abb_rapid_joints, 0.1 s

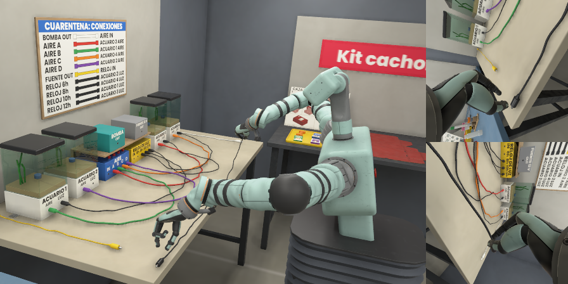R joints 118 93 -110 124 73 -96 77, 523 -421 960, 0 -70 -71, 100 1 0, 0, tips 13 31 104, 13 47 105, 6 37 57. L joints 72 101 -73 118 64 -65 63, 516 453 876, 3 44 -90, -100 7 0, 8, tips 13 -24 104, 13 -54 105, 5 -37 62. Torso joints 163. Base. Camera 97 1340 1501, 30 -91 -30, -94 -33 7
T_ROB_R: MoveAbsJ [118.0,92.7,-110.4,123.6,73.4,-95.8,77.2], vmax, fine, tool0;
T_ROB_R: g_MoveTo 0.0;
T_ROB_R: Set_thumb [12.8,31.3,103.8];
T_ROB_R: Set_index [13.5,47.5,105.0];
T_ROB_R: Set_middle [5.5,36.8,56.8];
T_ROB_L: MoveAbsJ [71.8,101.3,-72.8,118.2,64.4,-64.6,62.7], vmax, fine, tool0;
T_ROB_L: g_MoveTo 8.4;
T_ROB_L: Set_thumb [13.0,-24.3,104.4];
T_ROB_L: Set_index [12.9,-53.8,105.4];
T_ROB_L: Set_middle [5.5,-36.8,62.2];
Set_torso [163.0];
Set_base [0.0,0.0,0.0];

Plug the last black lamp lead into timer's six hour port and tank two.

T_ROB_R: Set_thumb [12.8,34.1,103.0];
T_ROB_R: Set_index [13.5,45.6,104.5];
T_ROB_R: Set_middle [5.5,36.8,56.3];
T_ROB_L: MoveAbsJ [70.8,98.9,-73.4,119.6,59.1,-70.5,67.1], vmax, fine, tool0;
T_ROB_L: g_MoveTo 8.5;
T_ROB_L: Set_thumb [13.0,-24.6,104.4];
T_ROB_L: Set_index [12.8,-53.6,105.4];
T_ROB_L: Set_middle [5.4,-36.9,62.0];
